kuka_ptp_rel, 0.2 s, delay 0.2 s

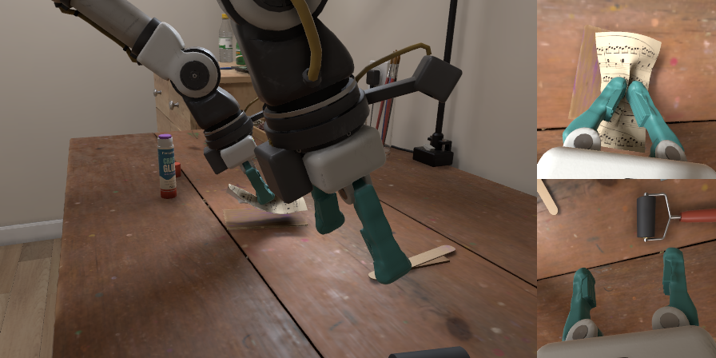R joints 7 40 -2 83 7 35 -13, 612 -249 123, 38 0 -93, 0 -100 0, 72. L joints -5 57 7 70 -9 25 2, 658 69 50, 46 -10 -88, -23 -97 0, 2. Torso joints 571. Camera 433 -519 270, 35 89 -30, 93 -37 1

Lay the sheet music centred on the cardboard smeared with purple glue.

L: PTP_REL {A1 0.15, A2 -0.09, A3 0.06, A4 0.18, A5 0.02, A6 -0.09, A7 -0.13}
L: GRIP(4.9)
